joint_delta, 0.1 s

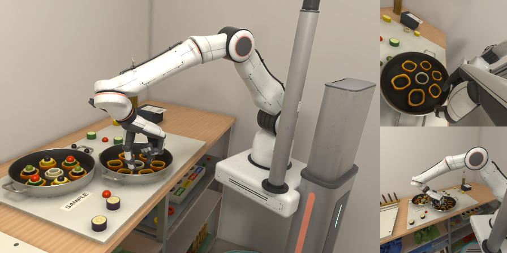R joints -72 35 81 -55 123 119, 277 463 92, 0 1 -100, 5 -100 0, 28, tips 21 32 176, 22 102 178, 9 62 106, -14 57 94, -30 56 84. Torso joints 530. Base. Camera -501 1053 599, 65 -68 -35, -70 -71 8

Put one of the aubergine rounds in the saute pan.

R459544417449549430497t500504499i500496499m500500499r500500499l501500500 B500500500
